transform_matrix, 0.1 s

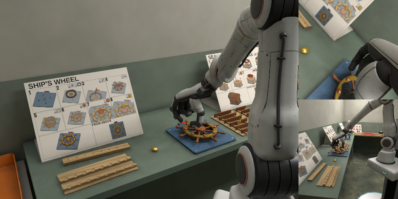R 369 -389 73, -1 0 -100, 94 -33 -1, 21, tips 24 37 154, 24 96 157, 9 62 105, -14 57 94, -30 56 84. Base. Camera 81 583 603, 39 -84 -38, -91 -42 -1
matrix: 0.330 0.944 -0.008 0.369 0.944 -0.330 -0.005 -0.389 -0.007 -0.006 -1.000 0.073; gripper: 0.021; thumb: 0.024 0.037 0.154; index: 0.024 0.096 0.157; middle: 0.009 0.062 0.105; ring: -0.014 0.057 0.094; little: -0.030 0.056 0.084
base: 0.000 0.000 0.000

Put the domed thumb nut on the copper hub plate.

matrix: 0.072 0.997 -0.016 0.408 0.997 -0.072 -0.003 -0.333 -0.004 -0.015 -1.000 0.069; thumb: 0.024 0.036 0.154; index: 0.024 0.096 0.156; middle: 0.009 0.062 0.106
